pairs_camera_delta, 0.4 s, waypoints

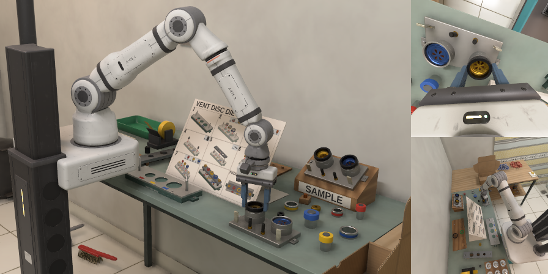R 148 201 1601, -2 95 31, -92 -14 37, 56. Base. Camera 740, 2 -95 -30

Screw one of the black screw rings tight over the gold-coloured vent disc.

position x=-1 y=-1 z=+1 rotation rx=-0.8 ry=+50.0 rz=+16.7 grip=-3 | base forward=+0 left=+0 turn_left=+0.0
